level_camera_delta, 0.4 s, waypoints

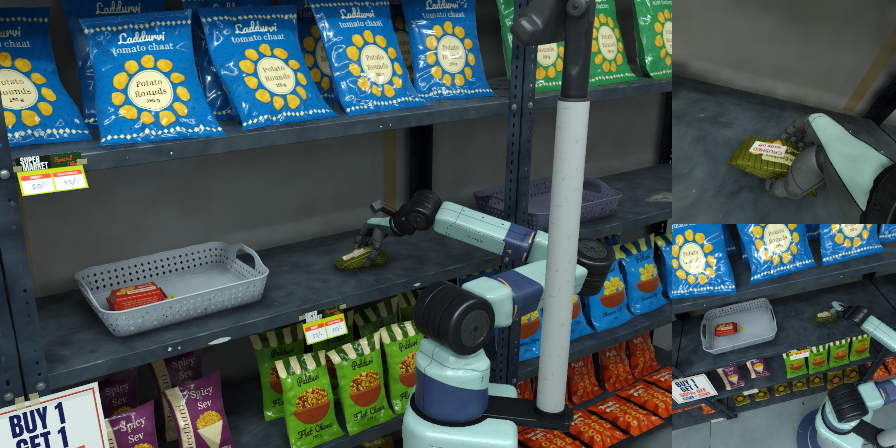R 55 628 1710, -46 88 9, -28 -23 93, 60, tips 15 8 124, 21 84 126, 4 82 125, -12 81 122, -27 94 107. Camera 658, -1 30 95, 100 2 0

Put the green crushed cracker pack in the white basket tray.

R480440491500499500485t500514499i500493500m500496499r500498500l500500500
